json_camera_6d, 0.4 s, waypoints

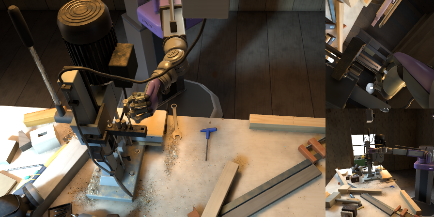R -114 11 962, -95 31 -6, 28 71 -64, 0, tips 19 37 104, 19 56 104, 7 32 72, -8 29 65, -17 31 57. Camera 1174, -10 -63 -77
{"arm": {"position": [-0.114, 0.011, 0.962], "rotation": [0.155, 0.629, 0.762, 0.277, 0.713, -0.644], "gripper": 0.000, "thumb": [0.019, 0.037, 0.104], "index": [0.019, 0.056, 0.104], "middle": [0.007, 0.032, 0.072], "ring": [-0.008, 0.029, 0.065], "little": [-0.017, 0.031, 0.057]}}

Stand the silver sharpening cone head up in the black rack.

{"arm": {"position": [-0.112, 0.021, 0.975], "rotation": [0.155, 0.629, 0.762, 0.277, 0.713, -0.644], "gripper": 0.000, "thumb": [0.017, 0.039, 0.102], "index": [0.020, 0.050, 0.100], "middle": [0.007, 0.032, 0.073], "ring": [-0.009, 0.030, 0.063], "little": [-0.016, 0.031, 0.059]}}
